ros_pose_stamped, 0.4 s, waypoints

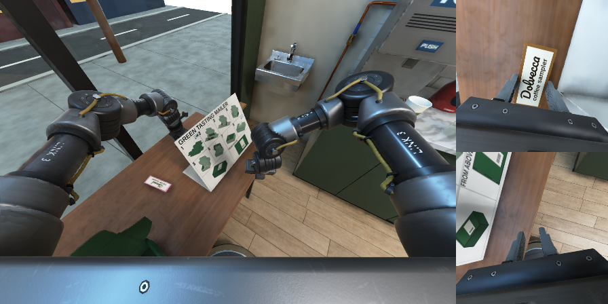R 474 -125 110, 35 -2 -94, -8 -100 -1, 30. L 683 237 73, 13 -10 -99, -62 -79 0, 54. Base. Head 0 52. Camera 126 0 697, 62 0 -79, 0 -100 0
right_pose: {position: {x: 0.4737, y: -0.1247, z: 0.1095}, orientation: {x: 0.984, y: -0.038, z: 0.176, w: 0.004}}
right_gripper: {position: 0.0295}
left_pose: {position: {x: 0.6834, y: 0.2372, z: 0.0728}, orientation: {x: 0.942, y: -0.326, z: 0.076, w: 0.025}}
left_gripper: {position: 0.0545}
base: {forward: 0.0000, left: 0.0000, turn_left: 0.000}
head: {pan: 0.002, tilt: 0.906}

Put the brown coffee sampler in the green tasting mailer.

right_pose: {position: {x: 0.4735, y: -0.1247, z: 0.1096}, orientation: {x: 0.984, y: -0.038, z: 0.176, w: 0.004}}
left_pose: {position: {x: 0.6826, y: 0.2373, z: 0.0866}, orientation: {x: 0.942, y: -0.326, z: 0.073, w: 0.026}}
left_gripper: {position: 0.0463}
